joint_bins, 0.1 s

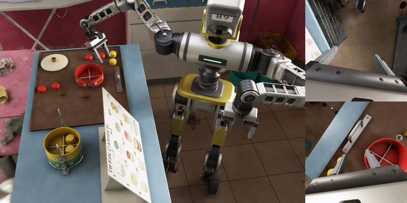R joints 72 140 -113 79 -50 84 -148, -58 -576 102, 15 46 -87, 95 -31 0, 56. L joints 107 41 -88 113 -73 97 -107, 379 137 265, 0 0 -100, 0 100 0, 110. Torso joints 467. Base. Camera 1173 26 1189, -67 -17 -73, -28 96 3

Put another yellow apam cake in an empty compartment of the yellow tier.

128 128 128 128 128 128 128 130 128 128 128 128 128 128 128 255 128 128 128 126
